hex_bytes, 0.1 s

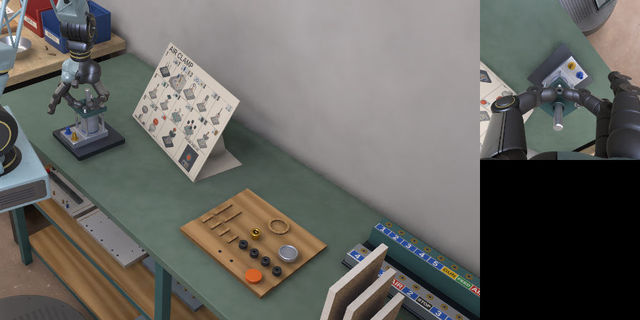R -390 1029 1534, 0 100 0, -100 0 4, 7, tips 0 -17 158, 30 97 176, 0 14 160, -30 95 176. Camera 1187, 6 61 79, 100 -10 0

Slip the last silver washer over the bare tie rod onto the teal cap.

7F3802827800800800FFF800800800800800800800800800800800800
